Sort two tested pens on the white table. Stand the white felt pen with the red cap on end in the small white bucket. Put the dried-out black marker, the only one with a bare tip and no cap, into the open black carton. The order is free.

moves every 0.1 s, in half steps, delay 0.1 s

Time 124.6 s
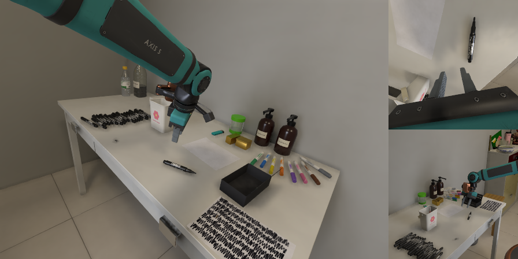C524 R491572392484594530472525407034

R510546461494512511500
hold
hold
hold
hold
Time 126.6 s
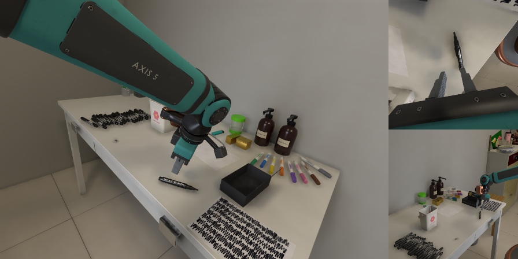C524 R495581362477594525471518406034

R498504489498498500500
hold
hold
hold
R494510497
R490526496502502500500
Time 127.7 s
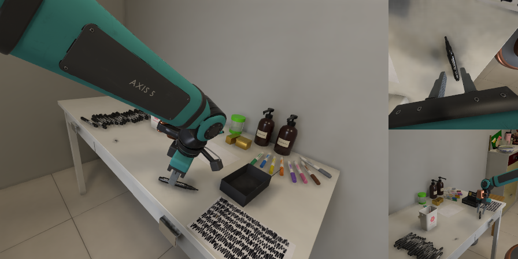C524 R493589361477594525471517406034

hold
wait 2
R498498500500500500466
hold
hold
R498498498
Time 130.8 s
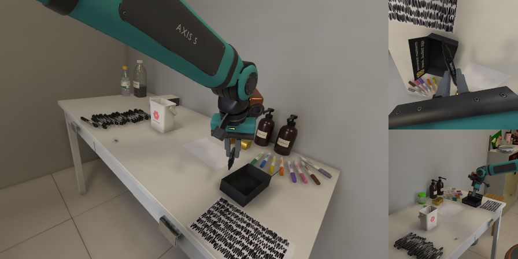C524 R539567367524595520411514544015

R584516507504564501500
R564520504502542500500
R540514502
R520508501500510498500
R506502499500504498500
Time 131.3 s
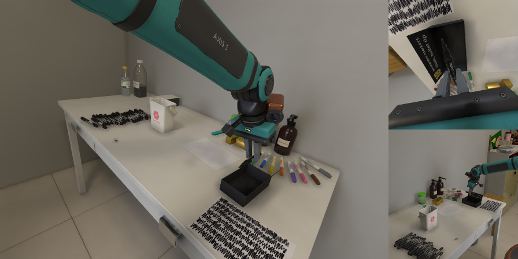C524 R552570369529595512431512572015

hold
hold
hold
R499512496
R499530494500502500500
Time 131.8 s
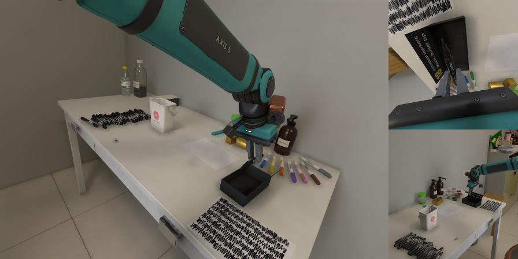C524 R553570369530595512433512573015

R500560490
R500584488500504500500
R500594490
R499592494
R499570496
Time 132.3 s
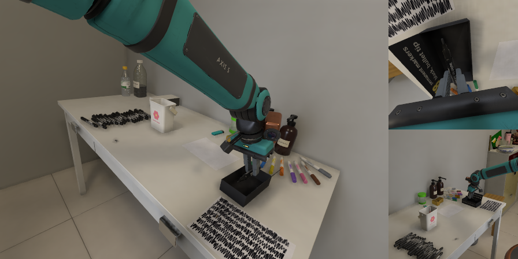C524 R553583367530595511434512574015

R498548498
R498524498
R498512498
hold
hold
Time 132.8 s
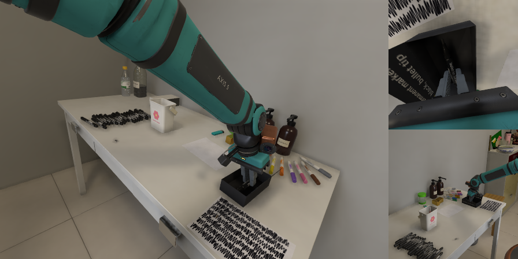C524 R553591367530595511434512574015

hold
hold
R498496498500500500510
hold
hold
hold
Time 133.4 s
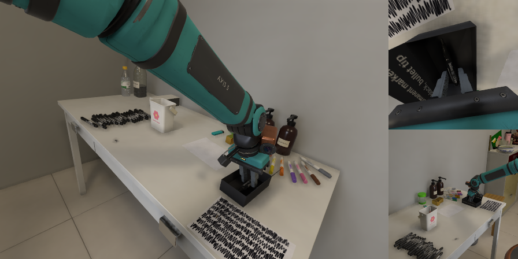C524 R553591367530595511434512574025

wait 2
R498484500
R498468500
R498440498
R497412495500500500540
R491384492500500500540
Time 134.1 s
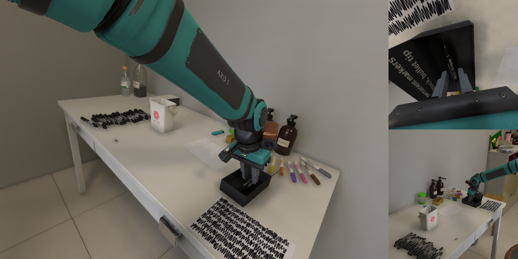C524 R553587367530595511434512574025

R486362488500500500540
R477352480500500500540
R472352475500500500540
R472374475500500500524
R473404477
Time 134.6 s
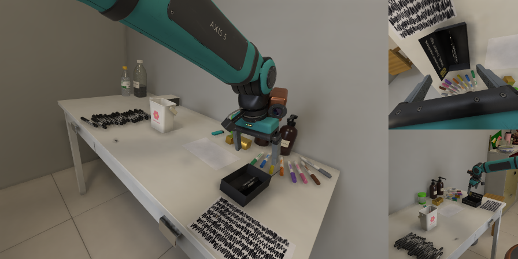C524 R550562364530595511434512574110

R482442485
hold
hold
hold
R498496498
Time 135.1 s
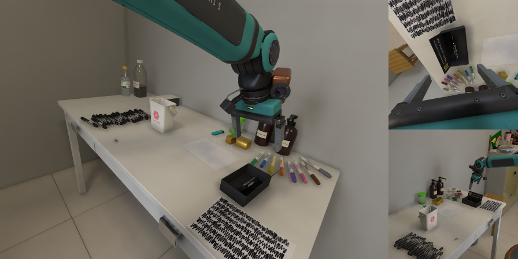C524 R548553362530595511434512574110

hold
hold
hold
hold
hold
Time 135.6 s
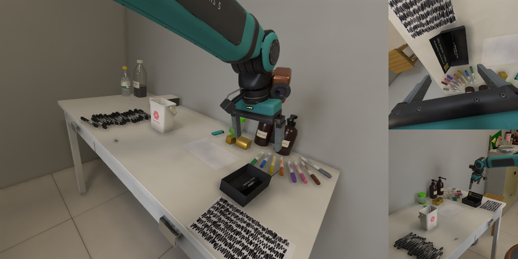C524 R548553362530595511434512574110

hold
hold
hold
hold
hold
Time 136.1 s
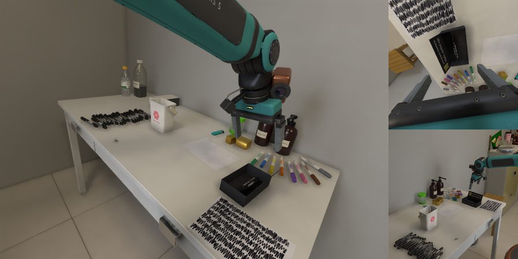C524 R548553362530595511434512574110

done
